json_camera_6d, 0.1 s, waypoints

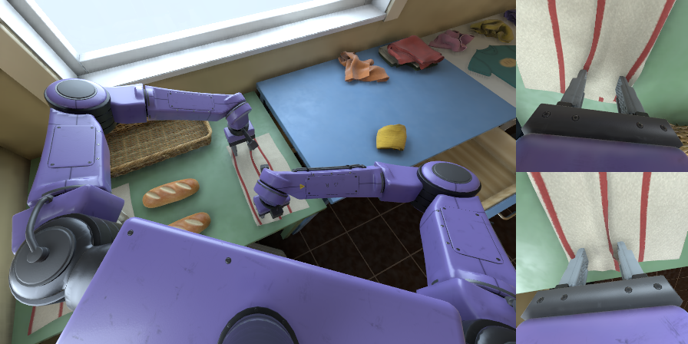R 40 126 634, 2 45 89, 92 -35 16, 51. L -60 -89 744, 2 45 89, -92 35 -16, 50. Base. Head 14 63. Camera 1426, 0 -46 -89
{"right": {"position": [0.040, 0.126, 0.634], "rotation": [-0.385, -0.822, 0.419, 0.923, -0.351, 0.160], "gripper": 0.051}, "left": {"position": [-0.060, -0.089, 0.744], "rotation": [0.387, 0.820, -0.423, -0.922, 0.355, -0.156], "gripper": 0.050}, "base": [0.000, 0.000, 0.000], "head": [0.248, 1.099]}

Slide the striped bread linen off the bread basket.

{"right": {"position": [0.042, 0.126, 0.636], "rotation": [-0.385, -0.822, 0.421, 0.923, -0.354, 0.153], "gripper": 0.050}, "left": {"position": [-0.058, -0.089, 0.746], "rotation": [0.387, 0.820, -0.422, -0.922, 0.355, -0.156], "gripper": 0.050}, "base": [0.001, 0.000, 0.000], "head": [0.232, 1.089]}
